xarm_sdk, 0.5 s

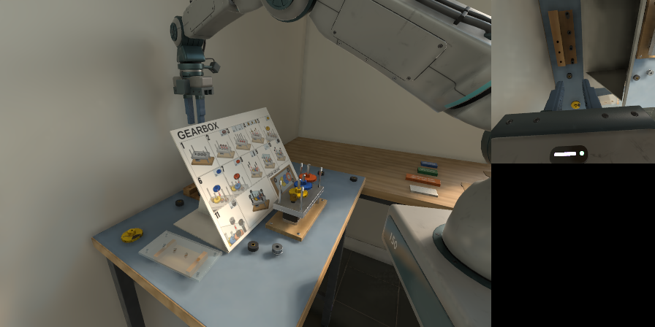R 652 -287 1104, 0 1 -100, -94 34 0, 31. Base. Camera 345 320 1231, 24 -90 -37, -97 -25 -1
arm.set_servo_cartesian([651.5, -286.7, 1103.7, 179.8, 0.3, -110.0])
arm.set_gripper_position(238)
base.move(0.0, 0.0, 0.0)

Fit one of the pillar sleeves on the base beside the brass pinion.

arm.set_servo_cartesian([655.2, -278.0, 983.8, 179.8, 0.3, -110.0])
